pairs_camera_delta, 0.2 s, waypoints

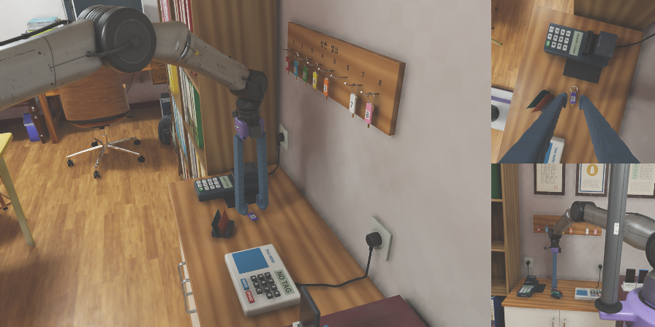R 21 135 1311, 4 88 47, 92 -22 34, 42. Camera 799, -3 -88 -47

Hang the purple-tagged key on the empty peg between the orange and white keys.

position x=+2 y=+10 z=+3 rotation rx=+0.0 ry=-0.5 rz=-0.2
